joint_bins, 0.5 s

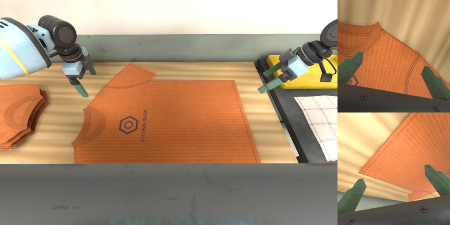R joints 82 57 -61 81 99 -80 -38, 546 -350 157, 9 45 -89, -83 52 18, 110. L joints 97 42 -85 73 82 -85 -58, 581 316 113, 0 1 -100, 100 0 0, 110. Torso joints 467. Base. Head 0 57. Camera 144 0 572, 54 0 -84, 0 -100 0

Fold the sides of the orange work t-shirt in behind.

159 89 76 107 89 116 80 255 128 128 128 128 128 128 128 255 128 128 128 128 128 128
